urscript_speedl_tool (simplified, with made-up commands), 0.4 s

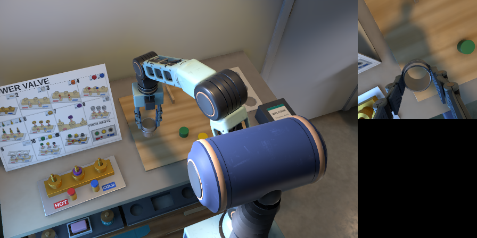R -56 1060 801, 0 100 0, 98 0 19, 51. Base. Camera 1193, 4 79 61, 100 -5 0

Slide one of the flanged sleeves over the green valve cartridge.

speedl(in_tool([-0.063, -0.160, -0.122, 0.01, 0.01, -0.02]), a=5)
rq_move(172)
set_base([0.000, 0.000, 0.000])
